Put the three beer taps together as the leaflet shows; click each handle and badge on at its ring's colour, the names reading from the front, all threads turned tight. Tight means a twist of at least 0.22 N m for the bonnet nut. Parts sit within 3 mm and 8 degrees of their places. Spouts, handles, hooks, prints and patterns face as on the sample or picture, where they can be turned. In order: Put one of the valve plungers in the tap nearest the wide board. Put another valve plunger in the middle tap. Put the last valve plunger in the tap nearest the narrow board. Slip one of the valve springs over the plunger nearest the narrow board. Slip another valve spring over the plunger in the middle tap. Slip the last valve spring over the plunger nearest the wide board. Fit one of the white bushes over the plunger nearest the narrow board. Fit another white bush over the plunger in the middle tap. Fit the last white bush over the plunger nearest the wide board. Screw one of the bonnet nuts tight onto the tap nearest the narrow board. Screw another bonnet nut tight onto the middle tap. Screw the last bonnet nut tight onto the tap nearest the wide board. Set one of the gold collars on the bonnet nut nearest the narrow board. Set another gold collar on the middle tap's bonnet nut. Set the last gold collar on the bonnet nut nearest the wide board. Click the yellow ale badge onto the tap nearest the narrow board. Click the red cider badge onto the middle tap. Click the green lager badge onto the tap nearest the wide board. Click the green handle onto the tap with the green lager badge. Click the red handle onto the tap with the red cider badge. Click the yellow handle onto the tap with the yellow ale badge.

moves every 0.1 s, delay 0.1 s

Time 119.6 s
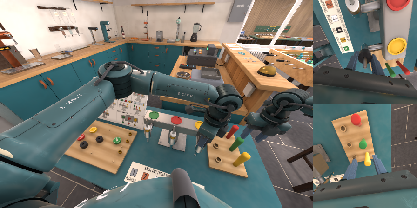C540 R603601315500600500595500470045e629526247 L546593309500600501581500559036e472531319 E511540

L500501500499556500500
L500501500499555500500
L500501500499556500500
L500501500499555500500
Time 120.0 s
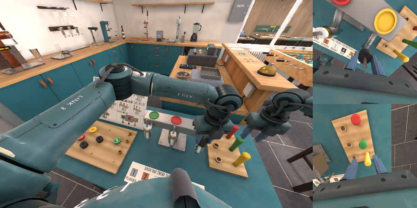C540 R603601315500600500595500470045e629526247 L546593309500600500598500482036e472533319 E511540

L500501500499556500500
L500501500500556500500
L500501500500556499500
L500500500499556499500
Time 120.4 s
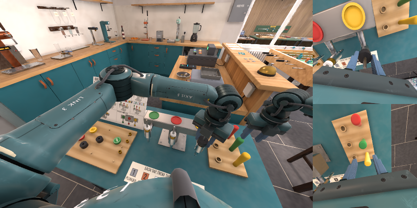C540 R603601315500600500595500470045e629526247 L546593309500600500553500415036e472534319 E511540

L501500500500551500500
L501500500500533499500
hold
L500500500499502500500
